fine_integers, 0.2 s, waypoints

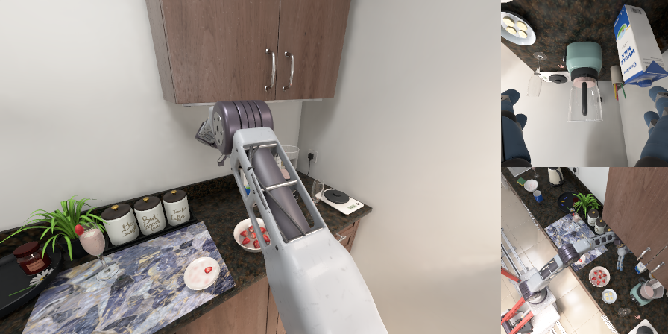R 925 -269 288, 0 -77 -64, 100 0 0, 126, tips 19 -91 136, 18 91 136, -18 91 135, -18 -90 136. Base. Camera 231 142 611, 78 -48 -40, -52 -85 0
92543,-26909,28802,16955,17006,-8040,12610,1879,-9106,13574,1842,9054,13572,-1842,9090,13549,-1842,-9011,13585,0,0,0

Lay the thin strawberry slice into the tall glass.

92532,-26912,28808,16954,17002,-8042,12610,1879,-9096,13580,1842,9078,13555,-1842,9073,13511,-1842,-9019,13576,109,4358,-1
